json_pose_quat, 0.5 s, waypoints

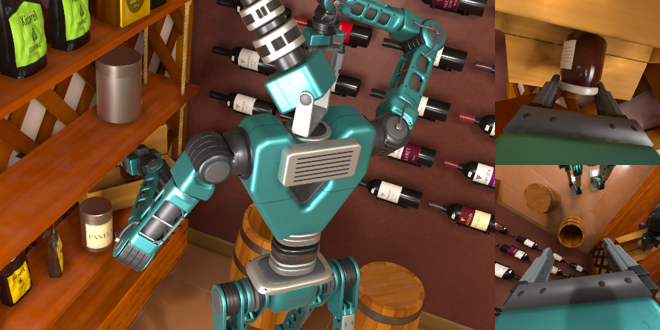R 283 -144 1260, 0 0 -100, 0 100 0, 94. L 549 284 907, 95 18 -27, -19 98 0, 66. Camera -989 644 1962, 74 -36 -56, -37 -92 11
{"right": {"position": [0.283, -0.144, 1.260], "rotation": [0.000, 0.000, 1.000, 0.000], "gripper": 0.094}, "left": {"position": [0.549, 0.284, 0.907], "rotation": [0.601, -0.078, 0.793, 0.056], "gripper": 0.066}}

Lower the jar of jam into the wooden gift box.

{"right": {"position": [0.283, -0.145, 1.260]}, "left": {"position": [0.560, 0.287, 0.851], "rotation": [0.554, -0.081, 0.827, 0.052], "gripper": 0.057}}
